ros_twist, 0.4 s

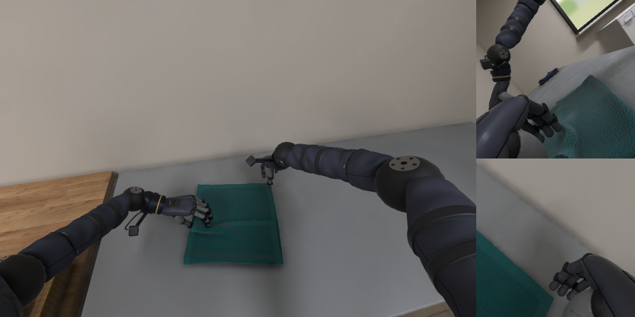R 728 -111 864, -4 -1 -100, 99 16 -4, 36, tips 15 21 124, 21 72 125, 4 72 125, -12 73 122, -28 75 109. L 551 120 837, 0 -53 -85, 0 85 -53, 35, tips 15 -22 124, 21 -72 125, 4 -73 125, -13 -71 122, -28 -73 109. Base. Head 0 40. Camera 135 0 1464, 77 0 -64, 0 -100 0

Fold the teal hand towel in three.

right_twist: {linear: {x: 0.000, y: 0.000, z: 0.000}, angular: {x: 0.00, y: 0.00, z: 0.00}}
right_gripper: {position: 0.036}
right_thumb: {thumb_x: 0.000, thumb_y: 0.000, thumb_z: 0.000}
right_index: {index_x: 0.000, index_y: 0.000, index_z: 0.000}
right_middle: {middle_x: 0.000, middle_y: 0.000, middle_z: 0.000}
right_ring: {ring_x: 0.000, ring_y: 0.000, ring_z: 0.000}
right_little: {little_x: 0.000, little_y: 0.000, little_z: 0.000}
left_twist: {linear: {x: 0.001, y: 0.008, z: 0.016}, angular: {x: 0.00, y: 0.00, z: 0.00}}
left_gripper: {position: 0.029}
left_thumb: {thumb_x: -0.001, thumb_y: 0.003, thumb_z: 0.002}
left_index: {index_x: 0.000, index_y: 0.000, index_z: 0.002}
left_middle: {middle_x: 0.000, middle_y: 0.008, middle_z: 0.002}
left_ring: {ring_x: 0.000, ring_y: 0.005, ring_z: 0.000}
left_little: {little_x: 0.001, little_y: 0.006, little_z: 0.000}
cmd_vel: {linear: {x: 0.000, y: 0.000}, angular: {z: 0.000}}
head: {pan: 0.00, tilt: 0.00}
